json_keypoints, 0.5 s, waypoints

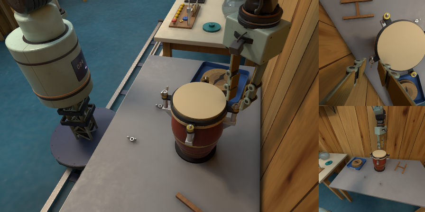R 816 -353 981, 0 0 -100, -68 74 0, 40. Base. Camera 678 -870 1470, -13 68 -72, 99 13 -7
{"arm": {"points": [816.4, -352.9, 1101.1, 836.3, -375.1, 981.0, 795.8, -330.8, 981.1]}, "base": [0.0, 0.0, 0.000]}

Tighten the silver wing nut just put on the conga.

{"arm": {"points": [815.8, -352.7, 1093.2, 822.4, -360.3, 973.2, 808.9, -345.6, 973.2]}, "base": [0.0, 0.1, 0.000]}
